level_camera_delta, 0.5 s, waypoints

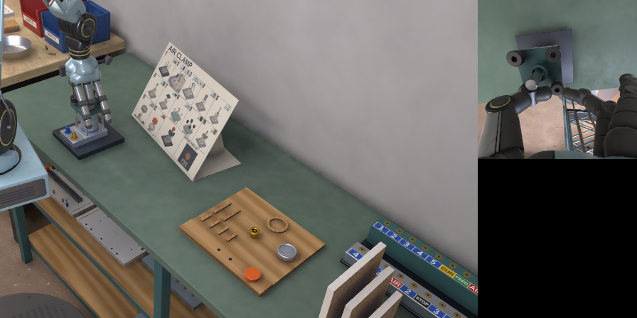R -390 1022 1533, 0 100 0, 56 0 -83, 17, tips 0 -21 158, 30 115 164, 0 19 160, -30 110 168. Camera 1187, 6 61 79, 100 -10 0

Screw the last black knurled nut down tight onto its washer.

R501501499500470500503t500499500i500497503m500501500r500501499
